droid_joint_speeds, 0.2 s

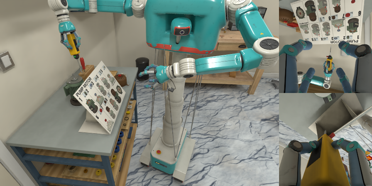R joints 48 87 -38 89 104 -89 -98, 448 -483 1246, 9 23 -97, -40 90 18, 35, tips 0 -25 122, 24 0 122, 0 24 122, -25 0 122. L joints 61 38 -77 98 -66 21 83, 415 -54 1131, 1 -91 -42, 71 30 -63, 70, tips 0 42 123, 42 0 123, 0 -41 123, -42 0 123. Torso joints 671. Base. Camera 1059 257 1528, -73 -40 -56, -46 89 -3

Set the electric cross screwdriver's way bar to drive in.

[-0.22, 0.10, -0.22, 0.05, -0.44, 0.18, 0.89, 0.84, 0.000, 0.000, 0.000, 0.000, 0.000, 0.000, 0.000, 0.000, 0.000, 0.000, 0.000, 0.000, 0.00, 0.00, 0.00, 0.00, 0.00, 0.00, 0.00, 0.44, 0.000, 0.000, 0.000, 0.000, 0.000, 0.000, 0.000, 0.000, 0.000, 0.000, 0.000, 0.000, 0.000, 0.000, 0.000, 0.00]
